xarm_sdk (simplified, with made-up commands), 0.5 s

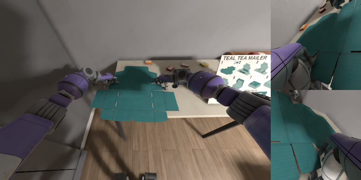R 644 -189 -1, 9 8 -99, 73 68 12, 28, tips 16 17 106, 16 76 107, 6 44 74, -10 40 66. L 658 187 -2, 9 -9 -99, -68 73 -13, 28, tips 16 -17 107, 16 -77 108, 6 -43 74, -10 -40 66. Base. Head 0 50. Camera 165 0 521, 64 0 -77, 0 -100 0
right.set_servo_cartesian([643.6, -189.4, -0.5, 172.9, 0.1, 133.0])
right.set_gripper_position(246)
right.move_thumb(16.2, 17.2, 106.4)
right.move_index(16.1, 76.2, 107.5)
right.move_middle(6.1, 43.8, 74.5)
right.move_ring(-9.9, 40.3, 66.0)
left.set_servo_cartesian([657.6, 187.5, -2.1, -172.8, 0.1, -137.1])
left.set_gripper_position(247)
left.move_thumb(16.2, -17.1, 106.5)
left.move_index(16.3, -76.7, 107.9)
left.move_middle(6.1, -43.3, 74.3)
left.move_ring(-10.0, -40.2, 66.2)
base.move(0.0, 0.0, 0.0)
head.move(0.0, 49.9)

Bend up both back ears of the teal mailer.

right.set_servo_cartesian([643.6, -189.4, -3.5, 173.0, 0.2, 133.0])
right.set_gripper_position(245)
right.move_index(16.3, 76.1, 108.1)
right.move_middle(6.1, 44.1, 74.2)
right.move_ring(-10.5, 40.2, 65.8)
left.set_servo_cartesian([658.0, 187.8, -4.1, -172.9, 0.2, -137.0])
left.set_gripper_position(246)
left.move_thumb(16.6, -17.1, 106.5)
left.move_index(15.4, -75.7, 107.1)
left.move_middle(6.1, -43.2, 73.9)
left.move_ring(-10.0, -40.6, 65.6)
base.move(0.1, -0.2, 0.0)
